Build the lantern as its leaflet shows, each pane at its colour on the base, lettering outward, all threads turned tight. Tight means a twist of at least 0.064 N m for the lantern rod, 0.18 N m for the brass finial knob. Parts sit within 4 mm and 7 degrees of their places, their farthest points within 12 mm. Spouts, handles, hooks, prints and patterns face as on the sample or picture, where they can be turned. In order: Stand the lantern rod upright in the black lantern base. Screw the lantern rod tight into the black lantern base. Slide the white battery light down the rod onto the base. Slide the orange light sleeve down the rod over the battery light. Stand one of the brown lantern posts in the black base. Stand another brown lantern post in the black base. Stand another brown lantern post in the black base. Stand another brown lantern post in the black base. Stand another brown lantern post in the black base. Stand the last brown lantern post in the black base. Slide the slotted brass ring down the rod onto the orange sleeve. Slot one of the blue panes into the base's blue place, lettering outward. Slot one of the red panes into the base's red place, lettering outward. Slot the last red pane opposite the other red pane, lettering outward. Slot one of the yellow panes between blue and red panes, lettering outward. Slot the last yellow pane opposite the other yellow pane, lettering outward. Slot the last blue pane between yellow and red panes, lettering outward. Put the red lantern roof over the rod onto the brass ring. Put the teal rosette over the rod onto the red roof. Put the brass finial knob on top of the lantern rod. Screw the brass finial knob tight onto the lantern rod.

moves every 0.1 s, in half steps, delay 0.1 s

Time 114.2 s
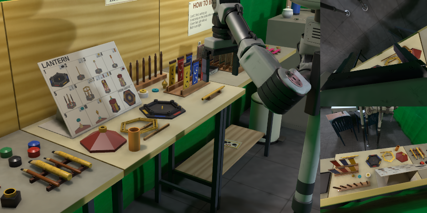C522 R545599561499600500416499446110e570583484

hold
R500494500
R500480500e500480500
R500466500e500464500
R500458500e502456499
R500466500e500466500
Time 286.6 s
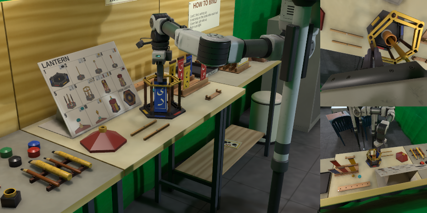C522 R497628640499600500514500599007e538577559

R500516500
R500514500500500500513
R500508500
hold
hold
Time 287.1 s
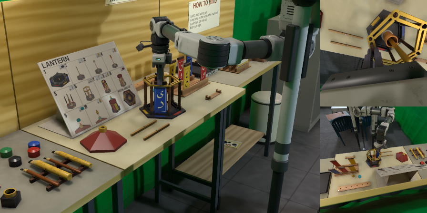C522 R497631640499600500514500599007e538578559

hold
hold
hold
hold
hold
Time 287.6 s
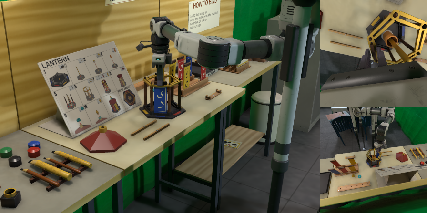C522 R497631640499600500514500599020e538578559

R500484500
R500466500
R501444502e501468504
R501428504500498500512e502456506
R502408513500494500500e499450516
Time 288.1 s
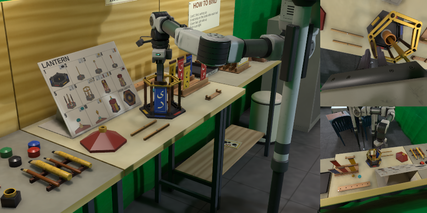C522 R497625640499600500514500599020e538575559

R506398525500492500500e495450526
R512400543500486500500e490446543
R517410560500480500500e488444554
R522430579500474500500e485450566
R524448592500470500500e483456578
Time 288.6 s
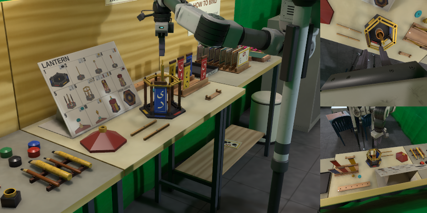C522 R500600648499600500503500600032e536561567

R527470602500468500500e482468586
R528486607500466500500e483478590
R529502608500464500500e486484591
R529512608500464500500e488492591
R528520607500464500500e491498592
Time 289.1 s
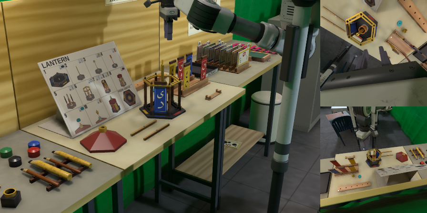C522 R507593674500600500474500597032e532553589

R528528607500464500500e494506592
R526534605501466502500e498508591
R527538602501466502500e503512590
R527542600502466499500e506516588
R527546600502468499500e510520590
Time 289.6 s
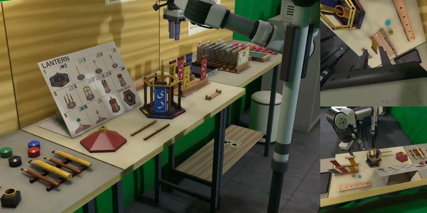C522 R514600702500600500445500583032e531554614

R525550596500470500500
R524550592500470500500
R519544576501474502500
R515536556501482502500
R510528540501488502500
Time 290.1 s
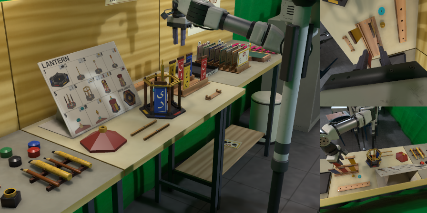C522 R521612726501600500424501565032e535561637

R509522528500490500500
R506520521500492500500
R504518515
Re503500508
R500504503
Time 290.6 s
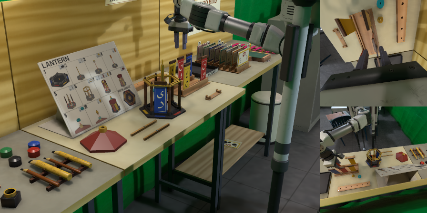C522 R523618734501600500419501559032e537565644

hold
R500500500
R500500500500498500500
hold
hold
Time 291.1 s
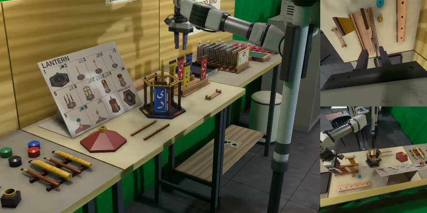C522 R523619734501600500419500558032e537565645

R500512500
R501524502
R501538502
R503544500499500498500
R502540499
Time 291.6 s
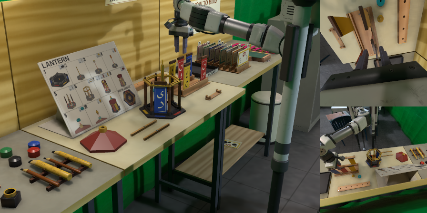C522 R523624734501600500419501558032e537567645

R500530500e498512501
R500520500e500502500
R501514502
R500508500
hold
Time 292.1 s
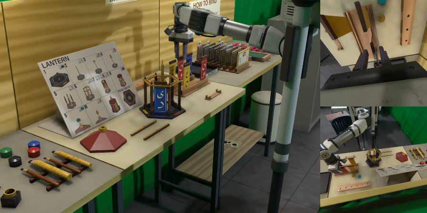C522 R523631734502600500419501558032e536570645

hold
hold
R500500500500500500468
hold
hold
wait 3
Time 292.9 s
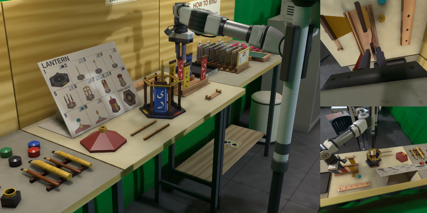C522 R523631734502600500419501558012e536571645

hold
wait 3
R500484500
R500468500
R500450500
R500438500
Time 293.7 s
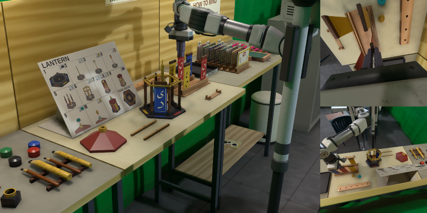C522 R523627734501600500419501558007e537569645

R502420496e509458498
R504406489e510448493
R509396478e507446482
R511396464e503446468
R514404449
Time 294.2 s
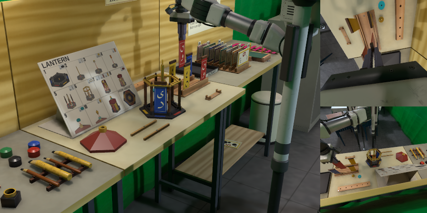C522 R525604731501600500419501558007e538559643

R519412436500502500500
R518426421
R517440410e490458410
R512456399500502500500e492464399
R508468391e492474393
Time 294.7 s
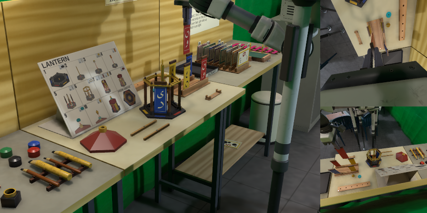C522 R529584711500600501419500559007e536546626

R502482389e494486392
R492492389499502498500e498494391
R482504389e501504392
R476510391500502500500
R468518394
